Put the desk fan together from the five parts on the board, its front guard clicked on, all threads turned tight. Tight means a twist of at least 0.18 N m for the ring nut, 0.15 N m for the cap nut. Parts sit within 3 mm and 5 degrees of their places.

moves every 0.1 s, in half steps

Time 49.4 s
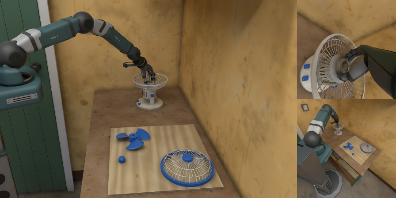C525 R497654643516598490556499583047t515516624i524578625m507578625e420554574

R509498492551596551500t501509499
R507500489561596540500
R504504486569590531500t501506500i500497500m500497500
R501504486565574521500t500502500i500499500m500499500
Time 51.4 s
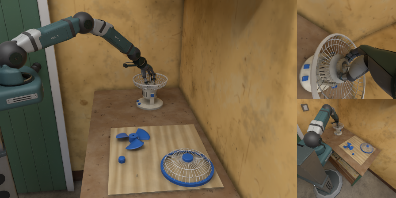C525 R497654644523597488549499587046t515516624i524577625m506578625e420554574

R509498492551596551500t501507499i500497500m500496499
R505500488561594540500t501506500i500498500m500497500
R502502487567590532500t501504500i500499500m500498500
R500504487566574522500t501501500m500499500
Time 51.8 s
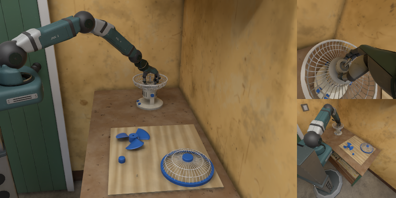C525 R498654643492595530595499530046t513516625i524577626m506578625e421551571

R499504490553552513500t501499500i500501500m500501500
R500502497513512502500t501497500i500503500m500503500
R502498506472474495500t501497500i500503500m500503500
R500496513443440486500
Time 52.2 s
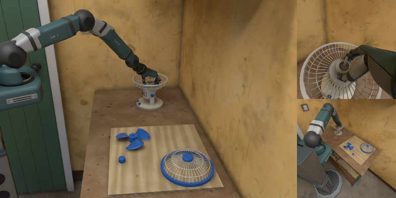C525 R498654643493590543599499517051t514513625i524580626m506580625e422550570

R499496514434418475500i500502500
R496496511435406464500
R492498509442404457500t501500500
R488500508452404447500
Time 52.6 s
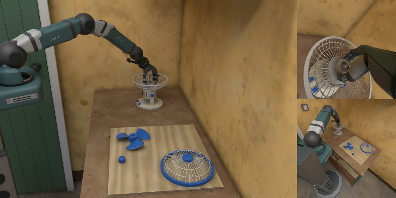C525 R498653644505600496570499571054t514512625i524581626m506581625e421554573

R485504505459408437500t501504500i500496500m501496500
R487504500471424438500i499498500m501498500
R490502498481448450500i500497500m500497500
R499502498495488488500t500503500
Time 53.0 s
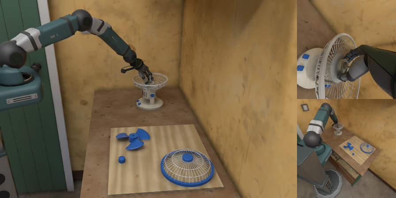C525 R497654644548587488524500597049t515515625i524580626m507579625e418550574

R506500500508528528500t500507499i500495499m500497499
R513498500523562554500t500509499i499494499m500496499
R513496497533584564500
R513496494544594560500i499494500m500496500
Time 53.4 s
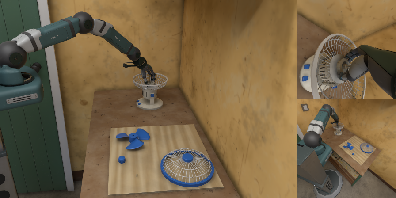C525 R497654644517598490556499583046t515517624i524578625m506577625e420554574

R511498491551596551500i499495500
R505500488562596539500t501506499m500497500
R501504486569592531500t501504500i500497500m500498500
R500504487565574521500t500501500i500499500m500499500
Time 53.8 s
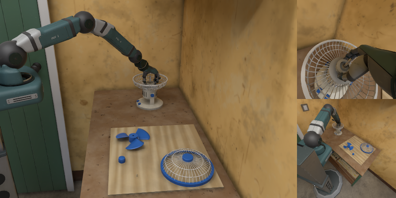C525 R498654643492595530596499529046t515516624i524578626m507577625e421551571

R498504489552550511500t500499500i500501500m500501500
R500502497513512502500t500497500i500503500m500503500
R501498504472474495500t500497500i500503500
R502496511443440486500
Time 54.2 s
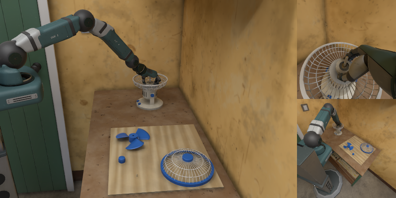C525 R498654643493590543599499517051t514514624i524581626m507580625e422551570

R500494513432420476500m500501500
R495496512436408465500t501499500
R491498511444404456500
R488500508450404445500
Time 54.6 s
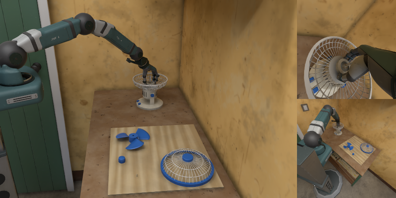C525 R497654644505600497571499571053t515513624i524581626m507581625e421554573

R487502503458408439500t500504500i500496500m500497500
R487504500468424438500i500498500m500498500
R490504501481446450500i500496500m500497500
R497502500495488488500t500503500i500499500m500499500
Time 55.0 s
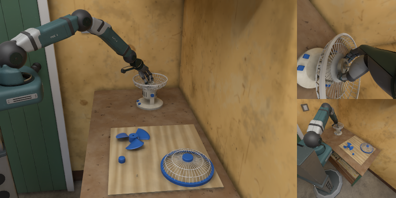C525 R497654644548587488524500597049t515514625i524579626m507579625e418550574

R507498502509528526500t500507499i500497499m500497499
R513498500523562554500t500510499m500496499
R514496498533582564500t501509499
R512496495544594560500t502510499i499496500m500496500
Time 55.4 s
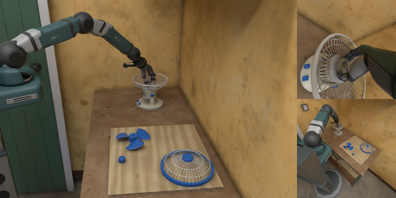C525 R497654643516598490556499583047t514516624i524578625m507578625e420554574

R511498491551596551500
R507502489561596540500t502509499
R504504486569592531500t501506500i500497500m500497500
R501504486565574521500t500502500i500499500m500499500
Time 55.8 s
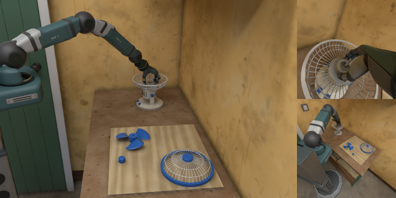C525 R498654643492595530596499529046t515516624i524577626m507577625e421552571

R498504489556554513500t500499500i500501500m500501500
R499502493534530505500t499497500i500504500m500504500
hold
hold
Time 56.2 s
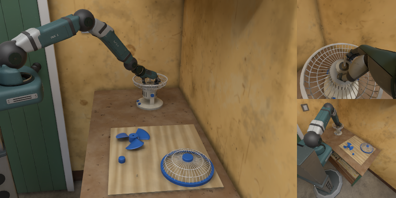C525 R498654643497583555600500504051t515514625i524580626m507580625e422550570

hold
R501500504479482497500t500499500
R502498509457462492500
R500496513439438484500
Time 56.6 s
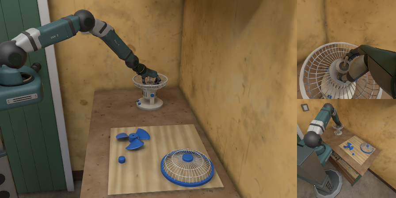C525 R498654643493590543599499517053t515513625i524581626m507581625e422551570

R499494514432420476500i499500500
R495496512436408465500
R492498509442404457500
R488502508450404445500
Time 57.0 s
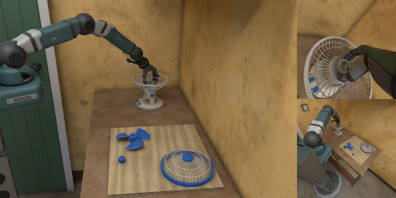C525 R497654644504600497571499571054t515512625i524581626m507581625e421555573

R487504503459408437500t501504500i500496500m500496500
R487504500471424438500i500498500m500498500
R489502499481446450500i500497500m500497500
R497500500495488488500t500503500
